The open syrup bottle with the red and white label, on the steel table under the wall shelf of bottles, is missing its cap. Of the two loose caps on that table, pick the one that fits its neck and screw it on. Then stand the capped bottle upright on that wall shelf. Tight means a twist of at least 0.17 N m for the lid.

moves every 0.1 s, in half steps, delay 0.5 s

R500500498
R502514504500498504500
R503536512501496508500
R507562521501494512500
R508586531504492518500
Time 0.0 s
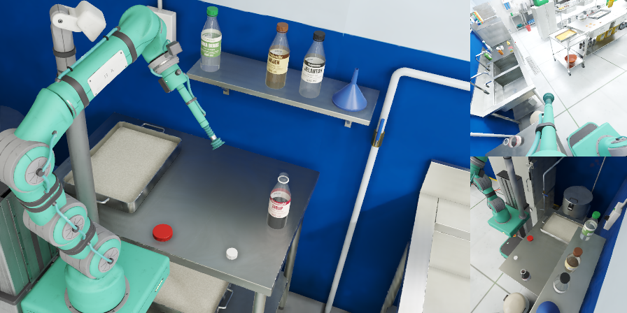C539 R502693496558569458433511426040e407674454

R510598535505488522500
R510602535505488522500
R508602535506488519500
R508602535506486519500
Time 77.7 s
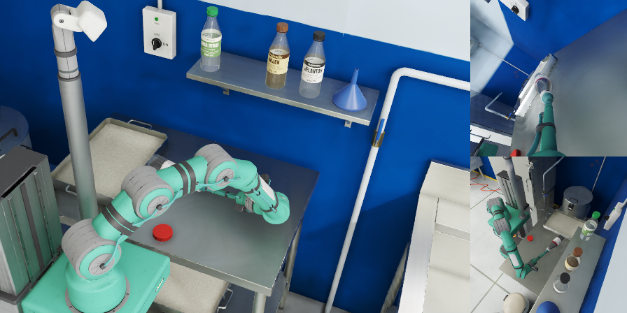C539 R490832611418524553552570549040e500741534

hold
hold
R496498500
hold
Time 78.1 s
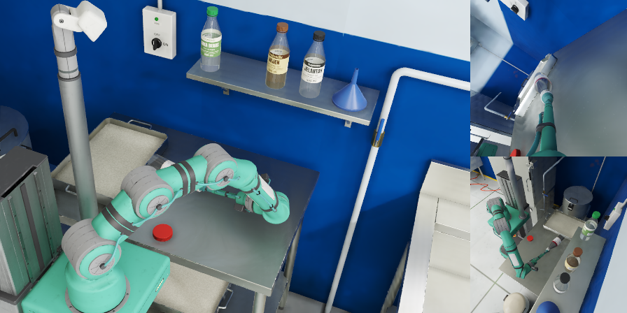C539 R490832611419524553552570549000e500741534

hold
R507492493
R517486488
R521472487498502496500
R519460488495502493500
R520446485492500487500
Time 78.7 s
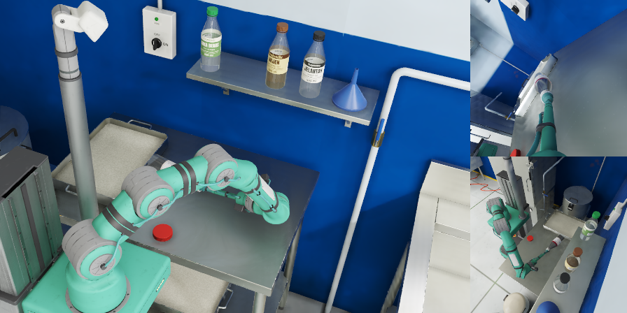C539 R490832611418524553552570549000e500741534

R522438483490498483500
R524434483485498480500
R522434483483500478500
R520438483485500476500
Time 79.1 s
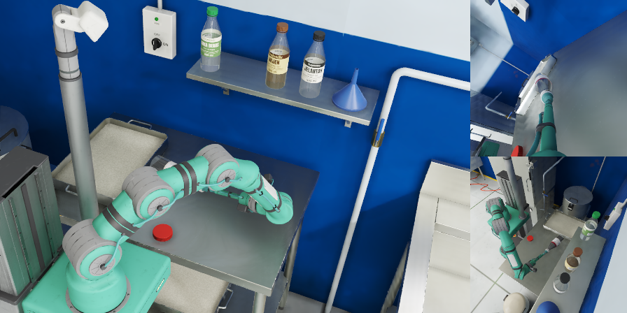C539 R493829609419525553553570548000e501739532

R516448486485498478500
R509468493490500487500
hold
hold
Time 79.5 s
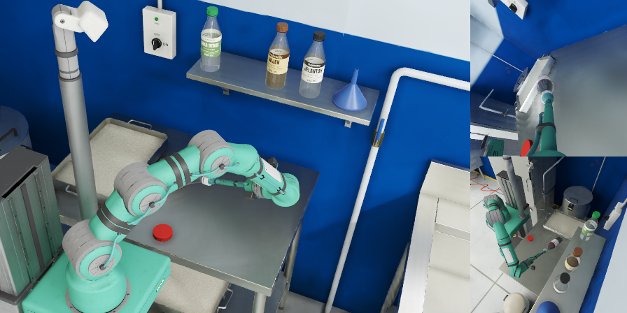C539 R499817605424541550563566542000e496723527

R505478495495498491500
R513456490485498478500
R516446486480500472500
R518450484480500472500
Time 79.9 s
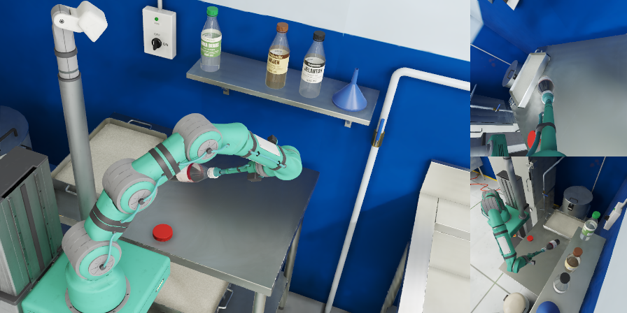C539 R503807603432558545573559535000e488709523

R522454483480500472500
R522456485480500470500
R520458485480500470500
R519462488480498472500
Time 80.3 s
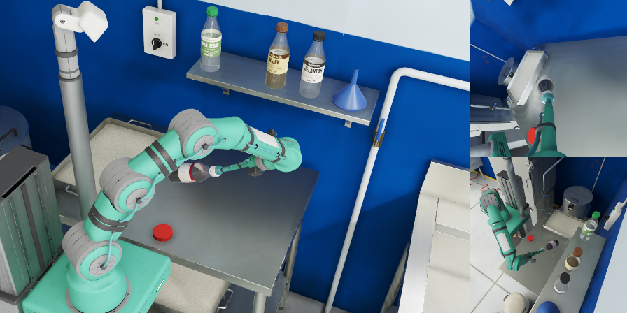C539 R505803602437566541578554532000e484704522

R519466490482498472500
R515472490482500472500
R511474491482500472500
R509480491483500474500
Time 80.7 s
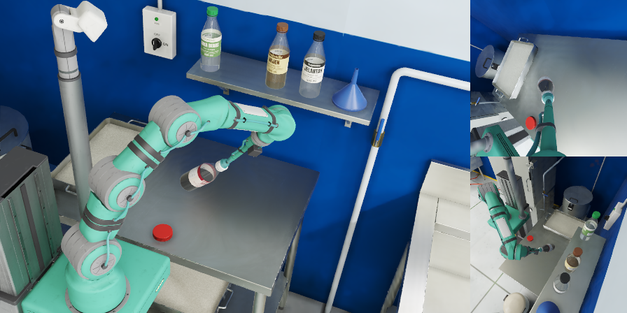C539 R510793598455584530589539525000e474693520

R507484495483500478500
R504488498485500480500
R502490498490500483500
R500488498493500489500
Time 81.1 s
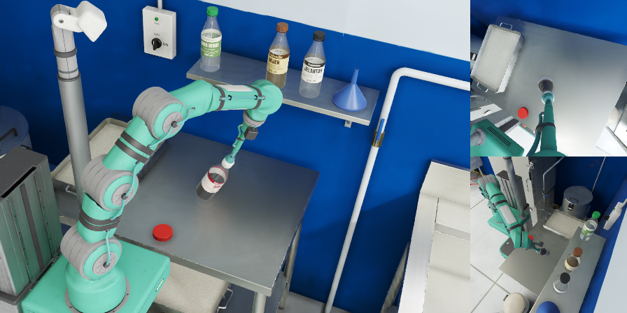C539 R514786595476596516596521521000e465688519

R498484500
R498484502500494498500
R498488500500466500500
R498492498500436500500
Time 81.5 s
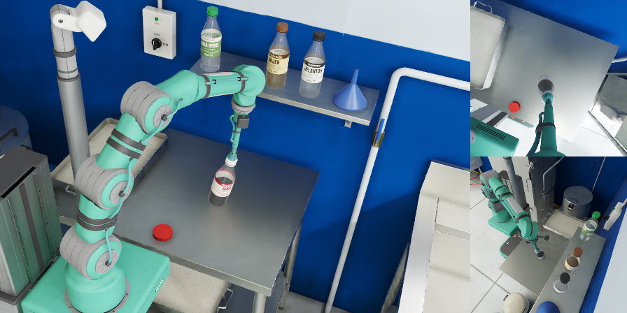C539 R516783594494600503598505519000e459685520

R500496498500422500500
R502496498500420500500
R500496498500420502500
R500496498500420502500
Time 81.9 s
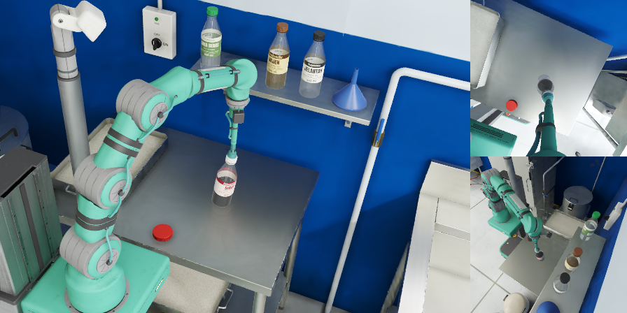C539 R515781595500600500598500521000e457685521

R500496498500420500500
R500496498500420500500
R500496500500420500500
R502498500500420500500
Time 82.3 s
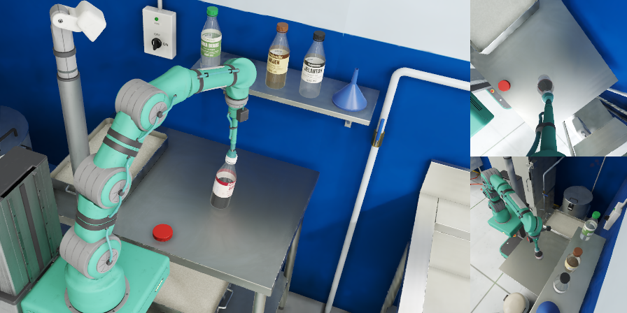C539 R515780595500600500572500569000e457684520

R502496498500420500500
R500496498500420500500
R500496498500420502500
R500496498500420502500
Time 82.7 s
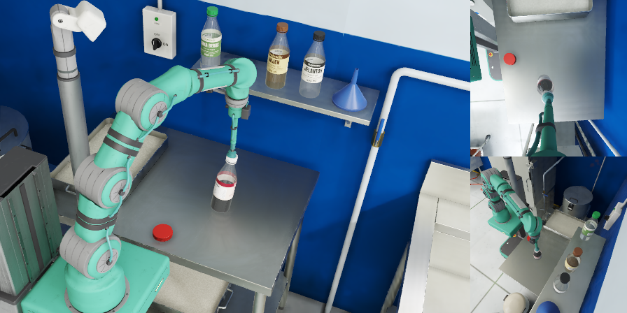C539 R515780595500600500519500598000e457684520

R502496498500420500500
R502496498500420498500
R500496498500420500500
R500496498500420500500
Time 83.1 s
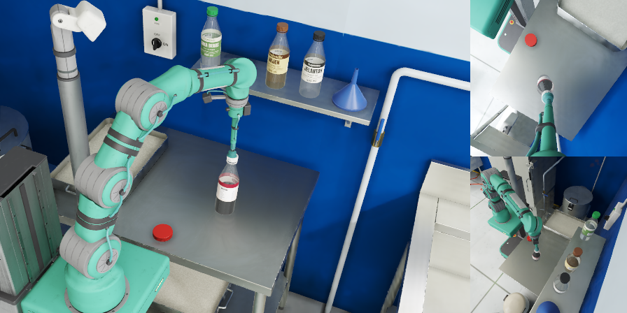C539 R515780595500600500458500591000e457684521

R502496500500420500500
R502496500500426500500
R502496498500454500500
hold
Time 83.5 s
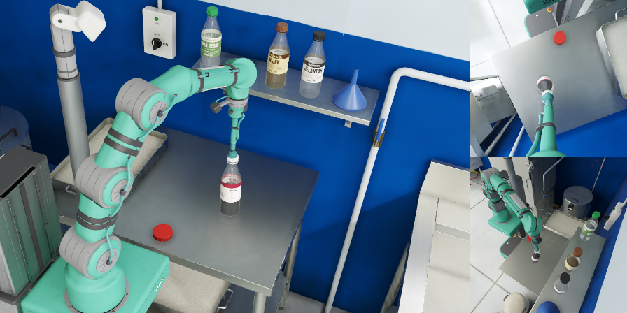C539 R515780595500600500413500550000e457684521

hold
hold
hold
hold
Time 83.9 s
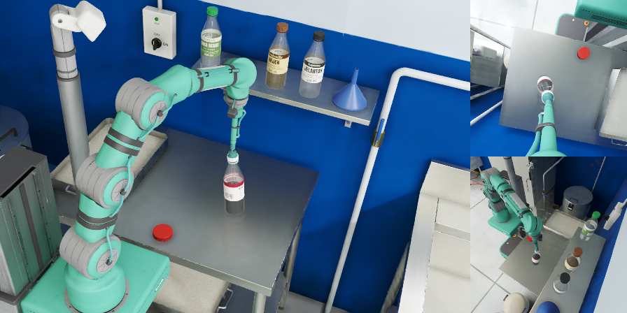C539 R515780595500600500400500492000e457684521

R504496500
hold
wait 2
R502506498
R502514498
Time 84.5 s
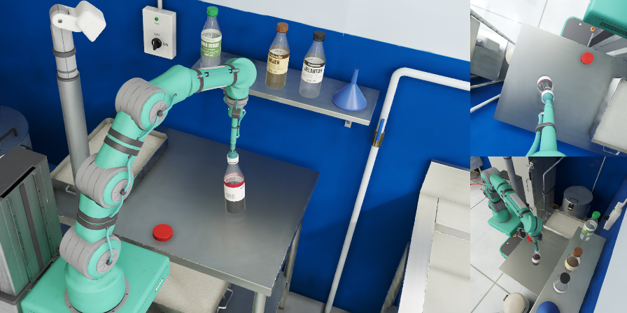C539 R515780594500600500401500485000e457684521

R504516498
R507512495
R514508486
R524510479500498500500
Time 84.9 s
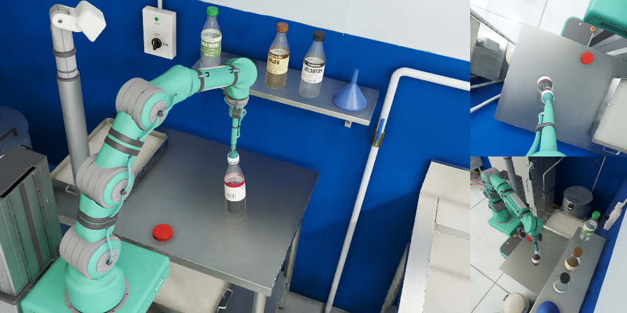C539 R515780595500600500401500485000e457684521

R527510474
R525512477498500500530
R516512484
hold
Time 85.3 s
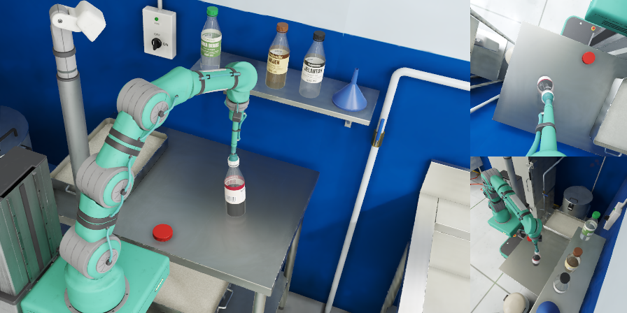C539 R516783594500600500401500485000e458684521

hold
hold
R498500498
hold
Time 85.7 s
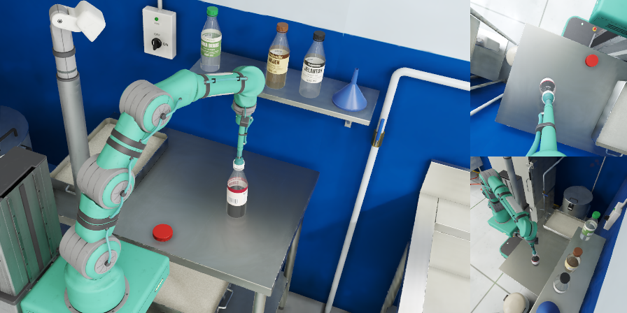C539 R521784590499600501401499485000e460684519

hold
R498504498500500498460
R498508496
R498510496
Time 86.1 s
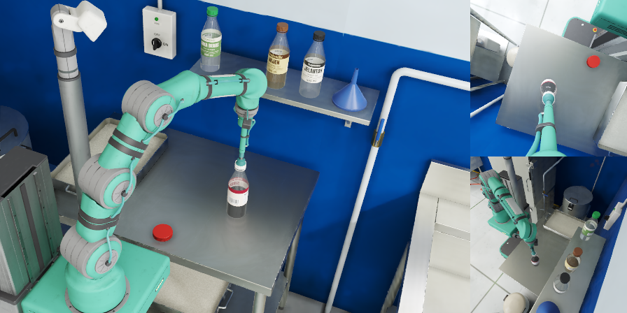C539 R522785589499600500401499485040e460685519

R500514498
R498518496
R495520495
R495526495
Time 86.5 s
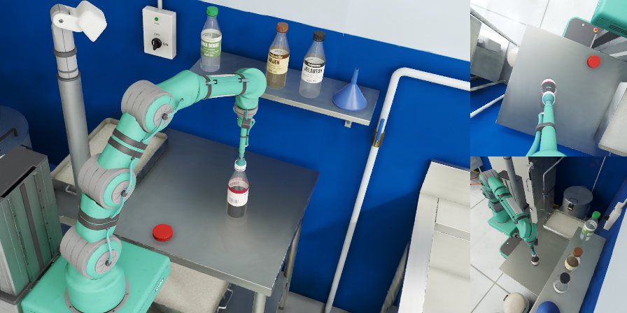C539 R522785590500600500401500485040e460685519

R498530496498506502500
R498530496498534502500
R496530499496564502500
R496530499496578502500
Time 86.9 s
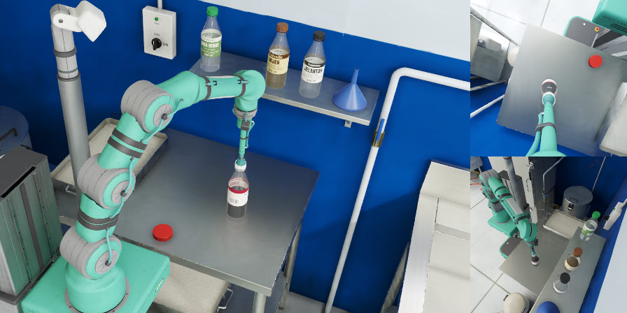C539 R522787589501600500401501485000e460685520

R498530498498582502500
R498530498498582502500
R498530498499580504500
R498528498499580504500
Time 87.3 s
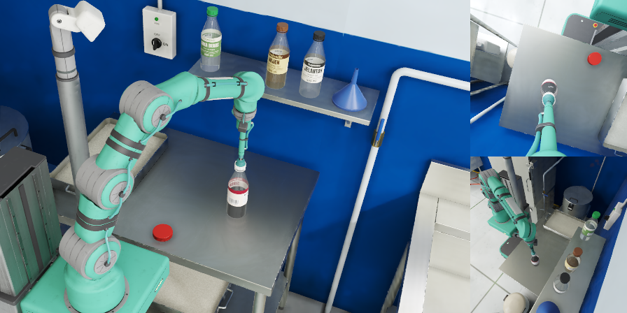C539 R522787589501600502400501496000e460684519

R498528496499582504500
R498528498499582504500
R498528498500582504500
R500528498500582502500
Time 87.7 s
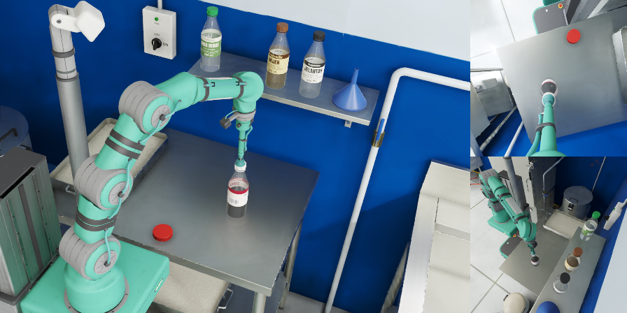C539 R522787589502600501416501554000e459685519

R500528498500580504500
R500528498500580504500
R500530496500582504500
R500530496500582502500
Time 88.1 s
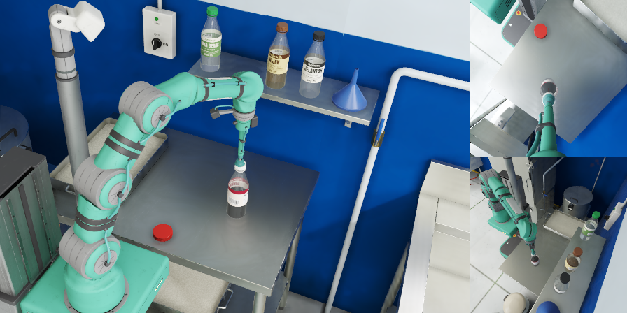C539 R522787589502600500462500593000e460685519

R499530494500582502500
R499530494500582504500
R499530494500580502500
R497530494500580502500
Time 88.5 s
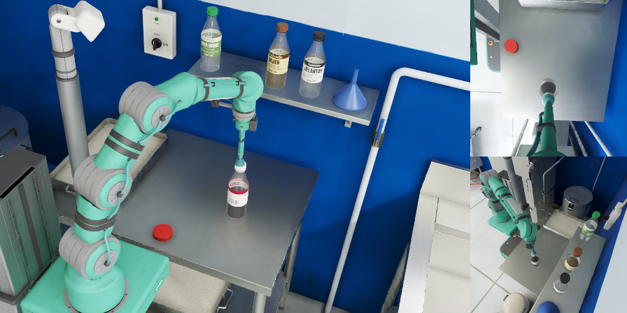C539 R522788589502600500522499597000e460686520

R497530494502582502500
R499530494502582502500
R497530494500566502500
R497530494500534502500
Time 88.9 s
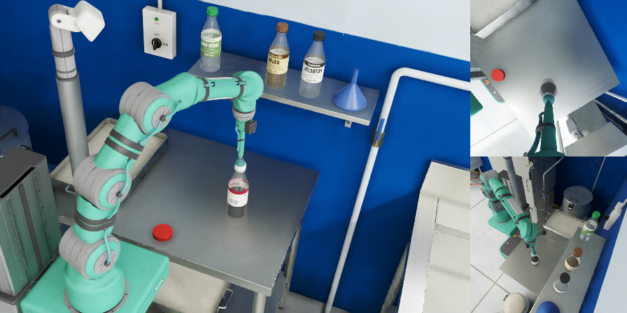C539 R522788589501600500575499566000e460686520

hold
hold
R497530494500534500500
R497532494500570500500
